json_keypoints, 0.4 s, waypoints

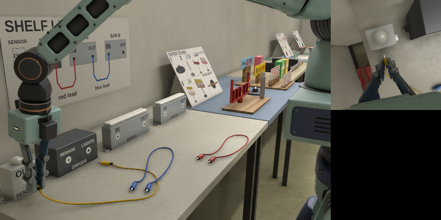R 607 348 835, 16 0 -99, 1 -100 0, 11. Base. Camera -6 778 1200, 50 -83 -27, -86 -52 0
{"arm": {"points": [587.8, 348.5, 953.6, 606.7, 363.8, 835.1, 606.9, 332.9, 835.2]}, "base": [0.0, 0.0, 0.000]}

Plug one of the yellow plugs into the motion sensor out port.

{"arm": {"points": [595.8, 348.4, 953.6, 615.6, 358.9, 835.3, 615.7, 338.5, 835.3]}, "base": [-0.1, 0.2, 0.000]}
